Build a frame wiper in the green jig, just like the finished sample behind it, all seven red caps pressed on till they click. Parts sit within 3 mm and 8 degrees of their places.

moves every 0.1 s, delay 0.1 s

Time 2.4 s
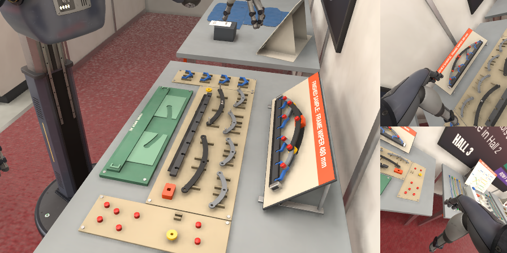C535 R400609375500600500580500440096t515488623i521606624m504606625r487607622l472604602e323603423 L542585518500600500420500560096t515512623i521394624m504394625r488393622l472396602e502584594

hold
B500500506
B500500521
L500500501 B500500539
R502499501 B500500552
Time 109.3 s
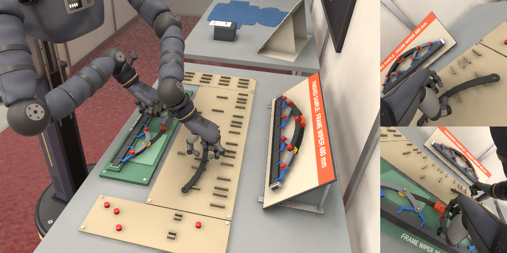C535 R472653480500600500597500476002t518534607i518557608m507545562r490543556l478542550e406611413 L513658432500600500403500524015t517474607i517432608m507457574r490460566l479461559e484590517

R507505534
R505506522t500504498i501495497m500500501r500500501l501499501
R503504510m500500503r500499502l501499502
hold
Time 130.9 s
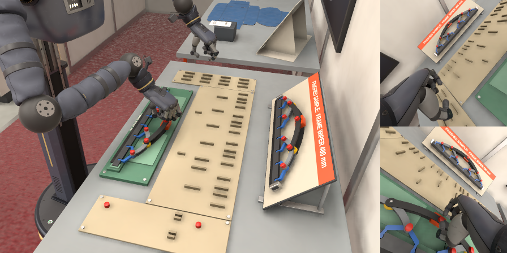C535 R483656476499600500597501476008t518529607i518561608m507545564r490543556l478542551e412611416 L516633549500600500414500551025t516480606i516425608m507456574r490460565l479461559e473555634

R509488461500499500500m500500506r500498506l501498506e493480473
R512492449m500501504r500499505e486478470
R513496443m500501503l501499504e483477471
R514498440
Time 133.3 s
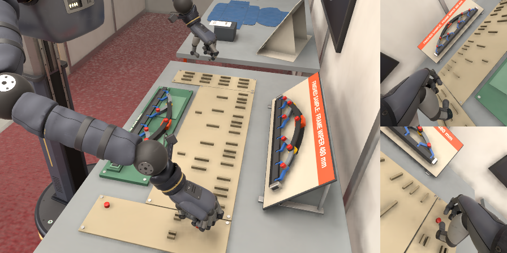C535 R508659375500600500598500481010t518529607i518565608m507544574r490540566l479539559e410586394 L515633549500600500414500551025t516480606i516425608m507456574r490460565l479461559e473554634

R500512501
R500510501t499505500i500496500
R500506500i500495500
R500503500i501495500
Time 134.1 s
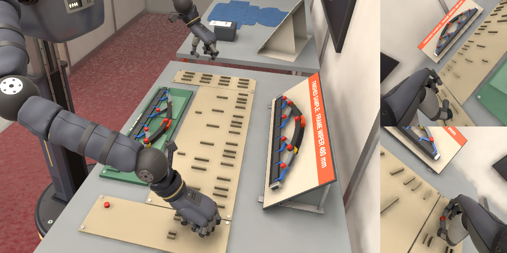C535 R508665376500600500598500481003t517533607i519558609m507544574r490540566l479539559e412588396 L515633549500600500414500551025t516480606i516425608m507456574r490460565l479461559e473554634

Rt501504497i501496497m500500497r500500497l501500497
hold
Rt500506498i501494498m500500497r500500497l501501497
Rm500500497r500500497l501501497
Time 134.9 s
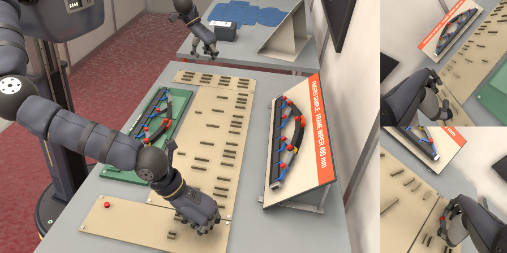C535 R508663376500600500598500481002t517534606i519558608m507544568r490540560l479540554e411588396 L516633549500600500414500551025t516480606i516425608m507456574r490460565l479461559e473554634

R493480536e482491488
R491484551m500500497r500501498l500501499
R490488558501501500500
R489492561
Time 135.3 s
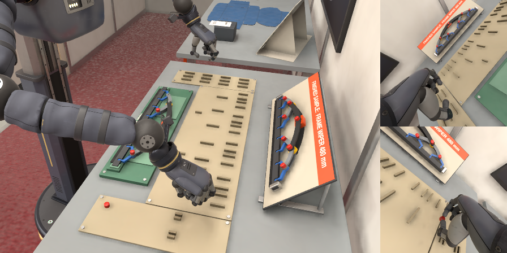C535 R505655393500600500598500481002t517534606i519557608m507544564r490541557l479540552e405585391 L515633549500600500414500551025t516480606i516425608m507456574r490460565l479461559e473555634

R490494561500501501500m500501499r500501499l500501499
R490495561
R490496561e505512508
R489497561501501500500e508513511
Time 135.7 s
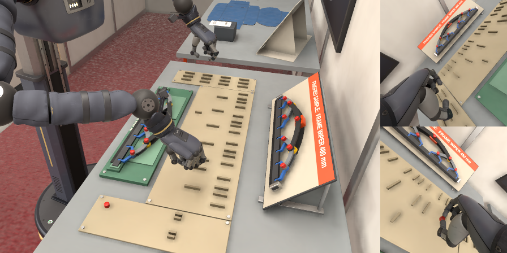C535 R499653423500600500598500479002t517534606i519557608m507545563r490542556l478542551e403591394 L515633549500600500414500551025t516480606i516425608m507456574r490460565l479461559e473555634

R489497562e511516515
R489498562e515519519
R490499562e518520522
R490499561e520520525
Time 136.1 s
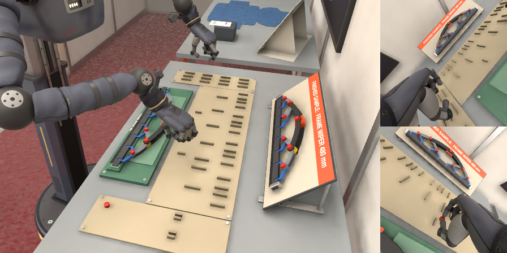C535 R495652446500600500598500478002t517534606i519557608m507545563r490542556l478542551e407596399 L515633549500600500414500551025t516480606i516425608m507456574r490460565l479461559e473555634

R489499561500501500500e521520529
R489500561
R489501562
R489502562500500501500
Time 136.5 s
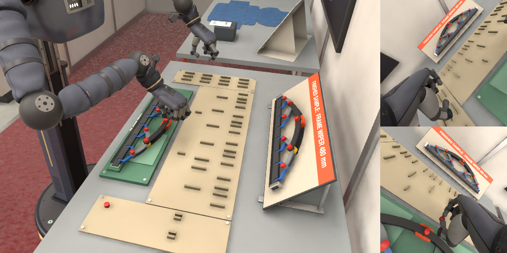C535 R490651473501600500597500477002t517534606i519557608m507545563r490542556l478542551e415606412 L516633549500600500414500551025t516480606i516425608m507456574r490460565l479461559e473555634

R489502560e521516543
R490503555e518512541
R492504548500501500500e513510538
R494505536
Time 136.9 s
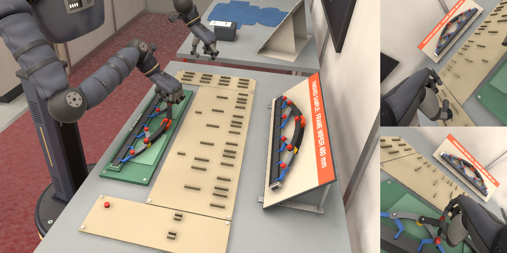C535 R485652498500600500597500477002t517534606i519557608m507545563r490542556l478542551e423613430 L516633549500600500414500551025t516480607i516425608m507456574r490460565l479461559e473555634

R495506523
R497504510
hold
R500500500
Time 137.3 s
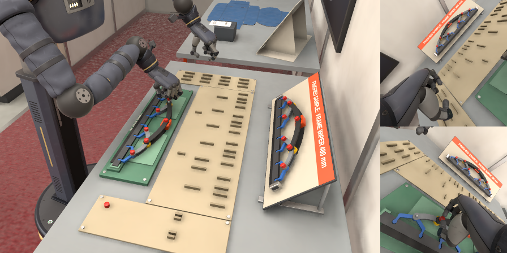C535 R483654507500600500597500476002t517534606i519557608m507545563r490542556l478542551e425616440 L516633549500600500414500551025t516480606i516425608m507456574r490460565l479461559e473555634

hold
hold
hold
R501501499499500501500
R501503499498500503500
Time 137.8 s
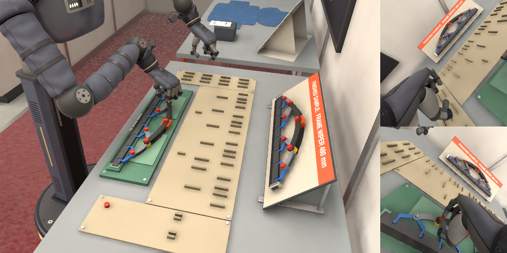C535 R484655507499600500597501476002t517534606i519557608m507545563r490542556l478542551e425616440 L515633549500600500414500551025t516480606i516425608m507456574r490460565l479461559e473555634

R501504500
R500505500
R500506500
R499508499
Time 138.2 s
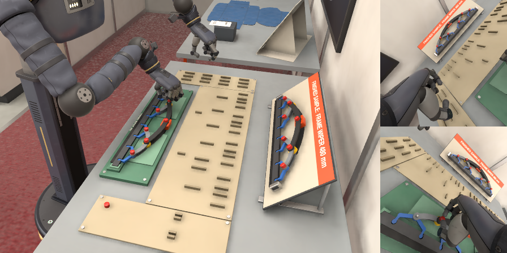C535 R484656507497600499597502476002t517534606i519558608m507545563r490542556l478542551e426616441 L516633549500600500414500551025t516480606i516425608m507456574r490460565l479461559e473555634

R499510499
R500511499
Rt501503501i501492496r499501499
hold
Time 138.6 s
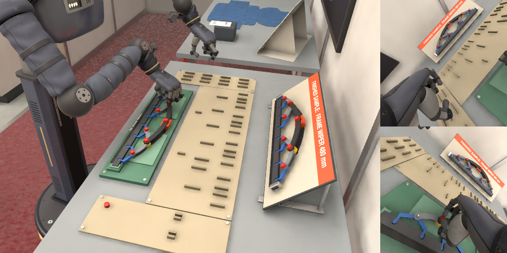C535 R484657507498600499597502476001t517537602i518559609m507545563r490542556l478542551e425616441 L515633549500600500414500551025t516480606i516425608m507456574r490460565l479461559e473554634

R499503498t501500504i502491495
R499498498
R499498499
hold
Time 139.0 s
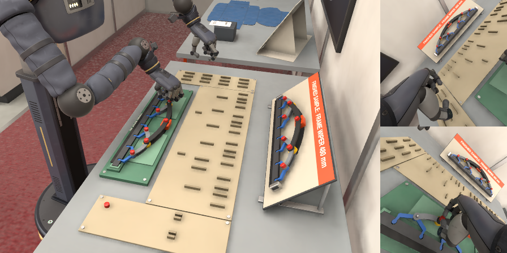C535 R484656507497600499597503476002t518534606i519558608m507545563r490543556l478542551e425616441 L516633549500600500414500551025t516480606i516425608m507456574r490460565l479461559e473555634

Rt501506497
hold
hold
R500496500
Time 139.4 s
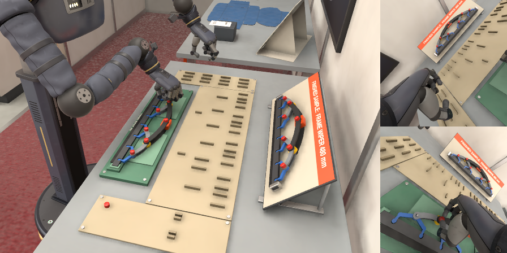C535 R484656507497600499597503476003t518533607i519556607m507545563r490543556l478542551e425616441 L516633549500600500414500551025t516480606i516425608m507456574r490460565l479461559e473555634

R500493500t501508497i501493497
R500493500
R500496500
hold
